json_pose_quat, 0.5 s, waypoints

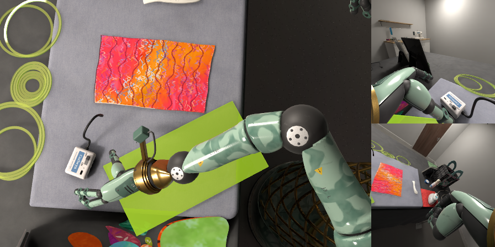R 377 -56 1197, 0 0 -100, 100 0 0, 0, tips 18 37 67, 15 40 104, 5 37 62. L 486 429 972, 68 18 -71, 20 -98 -6, 81, tips 13 10 103, 18 -89 104, 3 -89 105. Camera 332 351 1803, 14 -14 -98, -66 -75 2
{"right": {"position": [0.377, -0.056, 1.197], "rotation": [0.000, 0.707, 0.707, -0.001], "gripper": 0.000, "thumb": [0.018, 0.037, 0.067], "index": [0.015, 0.040, 0.104], "middle": [0.005, 0.037, 0.062]}, "left": {"position": [0.486, 0.429, 0.972], "rotation": [0.064, -0.920, -0.082, -0.377], "gripper": 0.081, "thumb": [0.013, 0.010, 0.103], "index": [0.018, -0.089, 0.104], "middle": [0.003, -0.089, 0.105]}}

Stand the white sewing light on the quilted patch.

{"right": {"rotation": [0.001, 0.707, 0.707, 0.000], "thumb": [0.018, 0.037, 0.068], "index": [0.014, 0.040, 0.105], "middle": [0.005, 0.036, 0.063]}, "left": {"position": [0.532, 0.443, 0.905], "rotation": [0.060, -0.920, -0.080, -0.380], "gripper": 0.076, "thumb": [0.013, 0.006, 0.104], "index": [0.018, -0.084, 0.105], "middle": [0.004, -0.084, 0.105]}}
